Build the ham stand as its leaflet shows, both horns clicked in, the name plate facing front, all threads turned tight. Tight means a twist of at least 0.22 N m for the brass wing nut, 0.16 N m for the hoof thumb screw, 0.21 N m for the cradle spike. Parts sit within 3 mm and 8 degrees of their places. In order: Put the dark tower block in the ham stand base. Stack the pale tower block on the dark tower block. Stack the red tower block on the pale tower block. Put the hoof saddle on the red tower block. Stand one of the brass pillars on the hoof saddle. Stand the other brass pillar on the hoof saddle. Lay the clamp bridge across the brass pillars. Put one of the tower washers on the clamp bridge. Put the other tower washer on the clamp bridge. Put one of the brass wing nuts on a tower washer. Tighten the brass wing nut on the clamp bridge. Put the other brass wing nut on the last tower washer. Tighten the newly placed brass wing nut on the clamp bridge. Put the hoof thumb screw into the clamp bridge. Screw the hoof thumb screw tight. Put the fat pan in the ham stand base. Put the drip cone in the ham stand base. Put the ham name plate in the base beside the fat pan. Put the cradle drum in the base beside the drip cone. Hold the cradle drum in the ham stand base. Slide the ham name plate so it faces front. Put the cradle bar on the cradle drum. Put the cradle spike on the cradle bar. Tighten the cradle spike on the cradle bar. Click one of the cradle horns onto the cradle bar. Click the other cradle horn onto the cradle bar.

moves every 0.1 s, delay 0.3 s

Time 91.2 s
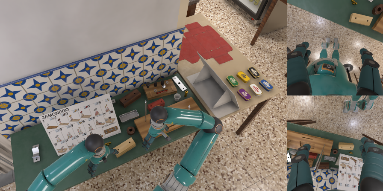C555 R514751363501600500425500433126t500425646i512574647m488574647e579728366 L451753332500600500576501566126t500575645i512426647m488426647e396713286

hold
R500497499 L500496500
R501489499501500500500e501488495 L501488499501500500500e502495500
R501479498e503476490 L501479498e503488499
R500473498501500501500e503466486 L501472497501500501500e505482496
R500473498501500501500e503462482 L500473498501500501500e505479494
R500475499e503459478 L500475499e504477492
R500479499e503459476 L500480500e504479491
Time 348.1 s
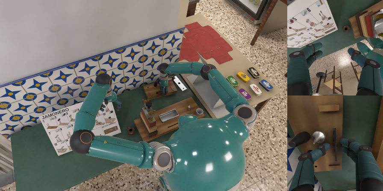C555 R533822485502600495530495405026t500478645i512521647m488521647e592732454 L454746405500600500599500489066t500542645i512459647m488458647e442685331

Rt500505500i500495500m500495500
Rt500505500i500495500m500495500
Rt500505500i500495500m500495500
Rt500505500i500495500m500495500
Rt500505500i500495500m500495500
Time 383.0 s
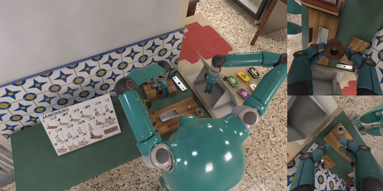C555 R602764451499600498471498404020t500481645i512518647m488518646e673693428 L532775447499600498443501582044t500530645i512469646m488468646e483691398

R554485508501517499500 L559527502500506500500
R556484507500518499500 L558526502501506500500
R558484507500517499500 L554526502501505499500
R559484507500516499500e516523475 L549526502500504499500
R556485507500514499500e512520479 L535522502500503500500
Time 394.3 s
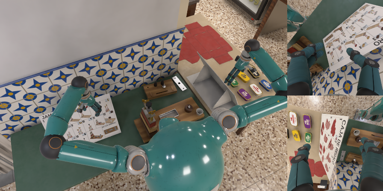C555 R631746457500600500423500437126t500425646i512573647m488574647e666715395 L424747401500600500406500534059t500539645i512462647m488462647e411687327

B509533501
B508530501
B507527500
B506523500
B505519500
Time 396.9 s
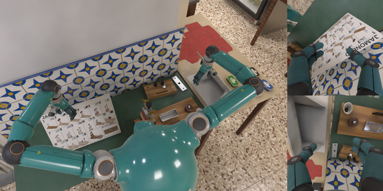C555 R592771473499600499419499441092t500444646i512553647m488552647e628704408 L396747396500600500406500534059t500539645i512462647m488462647e383687323

R481544538501504501500t500509500i500493500m500493500
R481543538501503501500t500503500i500501500m500501500
R482543537501503500500i500501500
R484542532501503500500
R486540526m500502500
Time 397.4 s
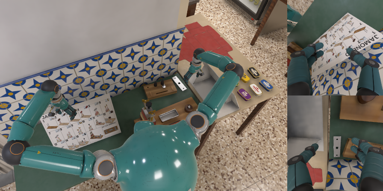C555 R582795492499600498415498447083t500449646i512549647m488549647e609705430 L396747396500600500406500534059t500539645i512462647m488462647e383687323

R491533517501501501500
R495524509
R499513504
R499504501
hold
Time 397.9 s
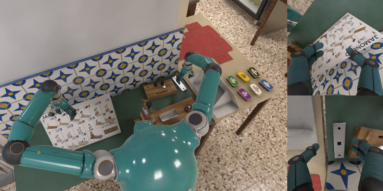C555 R574817507498600498413497450083t500449646i512550647m488550647e592722444 L396747397500600500406500534059t500539645i512462647m488462647e383687323

hold
hold
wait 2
R501500500
hold
hold
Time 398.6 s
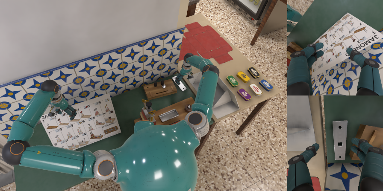C555 R574820508498600499413497450084t500449646i512550647m488550647e591724445 L396747396500600500406500534059t500539645i512462647m488462647e383687323

hold
R500510501
R501520502500501499500
R501525502
R500521501
R500513500
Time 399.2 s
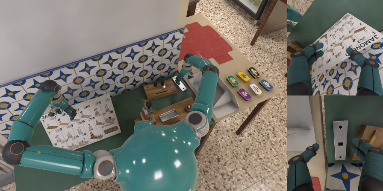C555 R574821508497600499413497450084t500449646i512550647m488550647e590726445 L396747396500600500406500534059t500539645i512462647m488462647e383687323

hold
hold
Rt500503500i500498500m500497500
Rt500506500i500497500m500496500
R499502500t500513500i500491500m500491500
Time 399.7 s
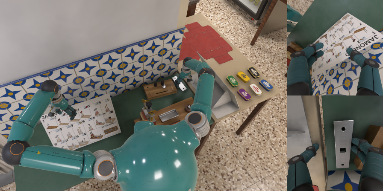C555 R574830509499600499413498451084t500449646i512550647m488550647e587732446 L396747396500600500406500534059t500539645i512462647m488462647e383687323

Rt500520499i500486500m500486500
Rt500519499m500487500
Rt500498500i500502500m500502500
R500502499t500490500i500505500m500504500
R500502499t500490499i500504499
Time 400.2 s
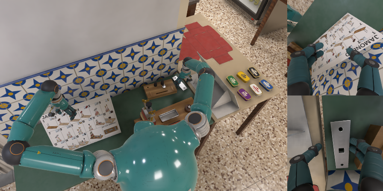C555 R574830509499600499413499451060t500463645i512540647m488541647e587732446 L395747396500600500406500534059t500539645i512462647m488462647e383687323

R501503499t500496500i500499500m500498500
R502504500t500503499i500493499m500492499
R502505500t500512498i500487498m500486498
R501506500t500515497i500485498m500484498
R501507499t500516495i500484497m500484497
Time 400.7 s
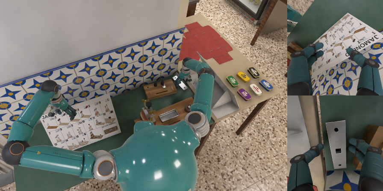C555 R573830508498600499413498451064t500462644i512542646m488544647e587732447 L395747396500600500406500534059t500539645i512462647m488462647e383687323

R501508499t500515495i500487497m500486497
R501509499i500491498
R499510498t500513494i500496498m500491497
R498511498
R499513498i500495498
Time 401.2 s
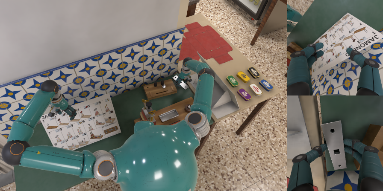C555 R574831509498600499413497451040t500472642i512527643m488530643e587733446 L396747396500600500406500534059t500539645i512462647m488462647e383687323

R499513498t500512495i500495498m500492498
R499513498t500512495
hold
hold
hold
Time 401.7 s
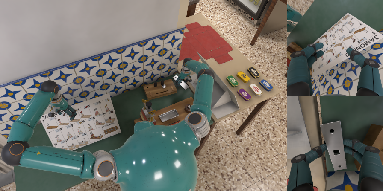C555 R574831509498600499413498452039t500472640i512527640m488530641e587734446 L395747396500600500406500534059t500539645i512462647m488462647e383687323

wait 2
R498508498
R498501497
R498490497
R499478498
R498471499t500512495m500493498
R500475499t500510496i500493498m500492497
R500489498t500502499i500498499m500498499e500489499
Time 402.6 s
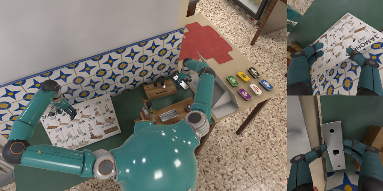C555 R574830508498600498413497451038t500473639i512527641m488529642e588732447 L396747397500600500406500534059t500539645i512462647m488462647e383687323

R500497500t500499500i500499499m500500499
Rt500479501i500513495m500513495
Rt500480499i500513495
Rt500485498i500511495m500511495
Rt500497498i500505500m500505500
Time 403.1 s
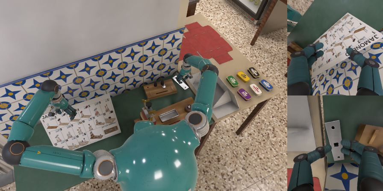C555 R573821508498600499413498451022t500482635i512522639m488522639e589724445 L396746397500600500406500534059t500539645i512462647m488462647e383687322

Rt500496502i500502499m500502499
Rt500500499
Rt500505499i500495498m500495498
R500500500t500501497i500500499m500500499 L500500500
R501499500
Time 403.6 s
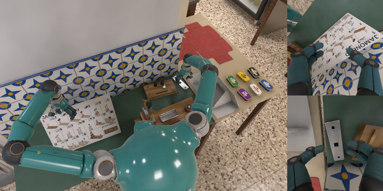C555 R573821508498600499413498451053t500464635i512534634m488534634e589724446 L396746396500600500406500534059t500539645i512462647m488462647e383687322

R501499501
R501499500
hold
hold
hold
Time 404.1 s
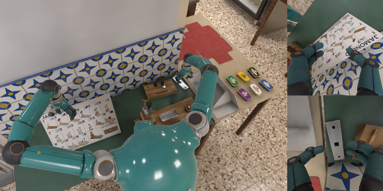C555 R574820508498600499413498451052t500465632i512534633m488534633e589724445 L396746396500600500406500534059t500539645i512462647m488462647e383687323

hold
R500501500
hold
hold
R500502500
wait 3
R499508500500497501500
R499516501500493501500
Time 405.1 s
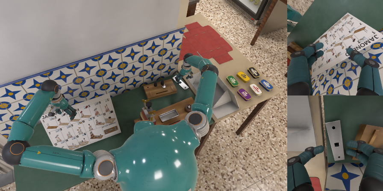C555 R574821508498600499413498451052t500465632i512534633m488534633e589724446 L396746396500600500406500534059t500539645i512462647m488462647e383687323

R499525501500491500500
R498528501500492500500
R499526500500495500500
R500519500
R500510500
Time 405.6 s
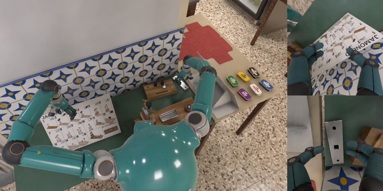C555 R573827508498600498417497444052t500465632i512534633m488534633e588729446 L396746396500600500406500534059t500539645i512462647m488462647e383687323

R500507499500500500500
Rt500504499i500495498m500495498
hold
Rm500495498
R500505499i500501500m500501500
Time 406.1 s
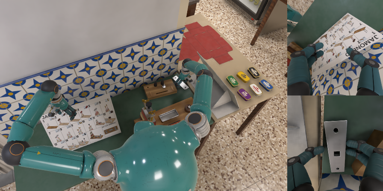C555 R573833509498600499420498441051t500466630i512534632m488534633e585735447 L396746396500600500406500534059t500539645i512462647m488462647e383687323

Rt500505500
Rt500508501
Rt500506501
R500504499
Rt500499500i500498500m500497500
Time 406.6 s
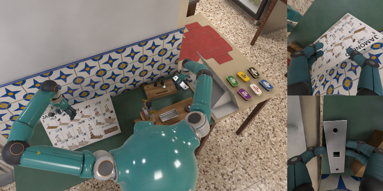C555 R573834509498600499420497441043t500471629i512532630m488532631e585736447 L396747396500600500406500534059t500539645i512462647m488462647e383687323

Rt500504498i500492498m500492498
Rt500510495i500487496m500487496
Rt500512495i500487496m500487496
Rt500513495
hold
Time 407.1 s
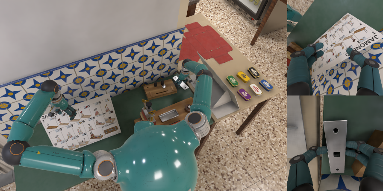C555 R573834509498600499420497440038t500475628i512530630m488530630e585736447 L395747396500600500406500534059t500539645i512462647m488462647e383687323

hold
R500502499
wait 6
Rt500506498i500494499m500494499
Rt500499500i500499500m500499500
Rt500498500i500501500m500501500
Rt500497500i500503502m500503501
R501502500t500496501i500504504m500504504
Ri500504505m500504505
Ri500504505m500504505
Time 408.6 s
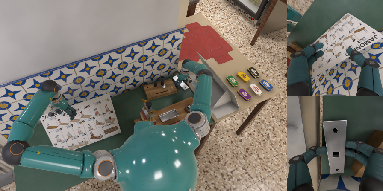C555 R573834509498600499420497440039t500474628i512530629m488530630e585736447 L396746396500600500406500534059t500539645i512462647m488462647e383687323

Ri500505505m500504504
Rm500505503
Ri500506504m500505503
Rm500506503
Ri500507504
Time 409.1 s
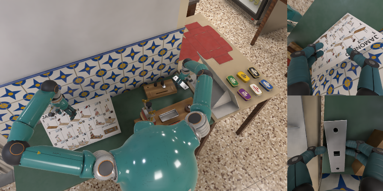C555 R573833509497600499420497441045t500470629i512532633m488532633e585736447 L396746396500600500406500534059t500539645i512462647m488462647e383687323

hold
Ri500507503m500506502
Ri500508503m500506502
hold
Ri500509503m500506502
Rm500506502
hold
Ri500509503m500506502
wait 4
Ri500509503
hold
hold
Ri500509504m500505502
hold
hold
Ri500508503
Rm500504501
Rm500503501
hold
hold
Rm500502501
hold
hold
Rm500501501
hold
hold
Ri500507503
Rm500501500
hold
Rm500501500
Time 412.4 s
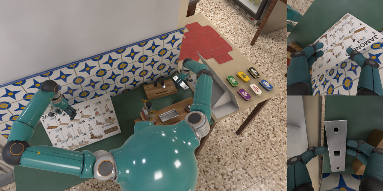C555 R573833509497600498420496441048t500470629i512535634m488535635e585736447 L396746396500600500406500534059t500539645i512462647m488462647e383687323

hold
Rm500500501
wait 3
R499502498i500508503
R499495498
R499486499m500499499
R501476500t500499502i500500499m500498498
R501474499t500497503i500494496
R500480499t500496502i500493496m500500499
R500489500t500497501
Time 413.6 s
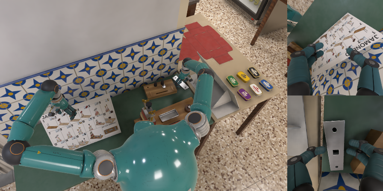C555 R573829509498600498420497440051t500470629i512541637m488535635e588730446 L396746397500600500406500534059t500539645i512462647m488462647e383687322

R500496500
Rt500499501
hold
Rt500499500
hold
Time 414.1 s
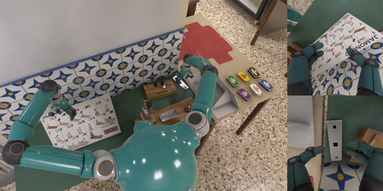C555 R573821509498600499420497441052t500466632i512534633m488534633e589726446 L396746396500600500406500534059t500539645i512462647m488462647e383687323

R500500500
R500499500
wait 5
R501509500
R501517500
R500524500
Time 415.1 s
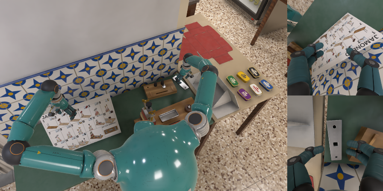C555 R573821509498600499420497441052t500465632i512534633m488534633e589725446 L396746396500600500406500534059t500539645i512462647m488462647e383687323

R500526501
R500524500
R501518500
R500510500
R500506499500499500500
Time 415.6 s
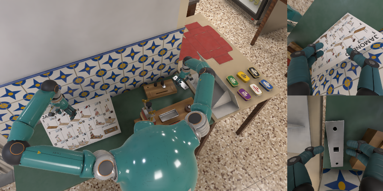C555 R573830509498600498420497441052t500465632i512534633m488534633e587732447 L396746396500600500406500534059t500539645i512462647m488462647e383687323

Rt500505499i500494498m500495498
hold
R499505499m500495498
Ri500501500m500501500
Rt500505501m500502501
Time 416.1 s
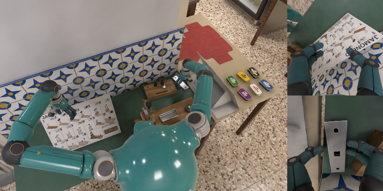C555 R574834509498600499420498440051t500466630i512534632m488533633e586736447 L395747396500600500406500534059t500539645i512462647m488462647e383687323

Rt500507501
Rt500505500
hold
Rt500499499i500497499m500498499
Rt500505497i500492498m500493498
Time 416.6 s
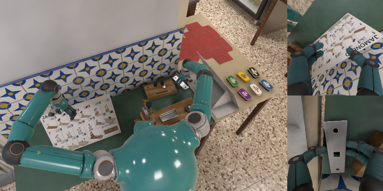C555 R574834509498600499420498440042t500473629i512532631m488532631e586736447 L396746396500600500406500534059t500539645i512462647m488462647e383687323

Rt500511495i500488496m500488496
Rt500513494i500488496m500488496
Rt500513495i500488497
hold
Rm500489497
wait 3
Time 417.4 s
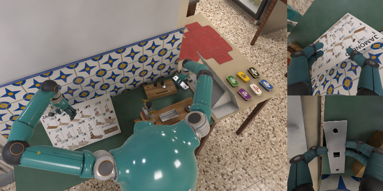C555 R573834509498600499420498440037t500475628i512529630m488529630e586736447 L396746396500600500406500534059t500539645i512462647m488462647e383687323

R500501499
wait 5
Rt500507497i500494498m500494498
Rt500499500i500499500m500499500
Rt500498500i500501500m500501500
Rt500497500i500503501m500503501
Rt500497500i500504503m500504503
Rt500496501i500504504m500505504
Ri500505505m500505505
Ri500505505m500505505
Rm500505504
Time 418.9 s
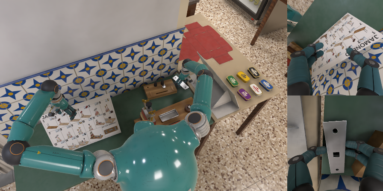C555 R573834509498600499420497440042t500472628i512531630m488531631e586736447 L396746396500600500406500534059t500539645i512462647m488462647e383687323

Ri500505504
R499505499i500506503m500506503
hold
Ri500507503
Rm500506502
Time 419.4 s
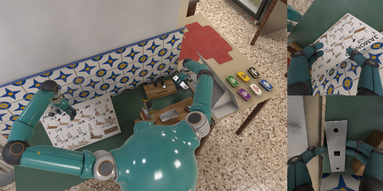C555 R574833509497600499420497440046t500469629i512532634m488533634e586736447 L396746396500600500406500534059t500539645i512462647m488462647e383687323

Ri500507503
Rm500507502
Ri500508503
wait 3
Ri500508502
hold
Ri500509502
hold
R498502498
R498495498i500506503
R499485499i500504502
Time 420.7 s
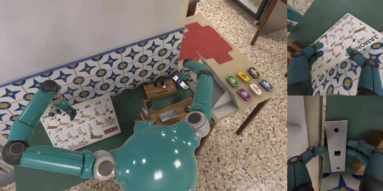C555 R574833509497600498420497440049t500469629i512536634m488535635e586736447 L396746396500600500406500534059t500539645i512462647m488462647e383687323

R501475500t500499502i500497499m500498498
R500474500t500497503i500493497m500495497
R500480499t500497502i500493497m500495497
R500488499t500497501i500495498
R500495500m500498499
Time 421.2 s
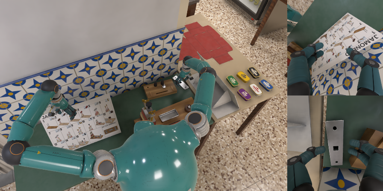C555 R573825509498600499420497440053t500469631i512540636m488538636e588730446 L396746396500600500406500534059t500539645i512462647m488462647e383687322

hold
hold
hold
hold
hold
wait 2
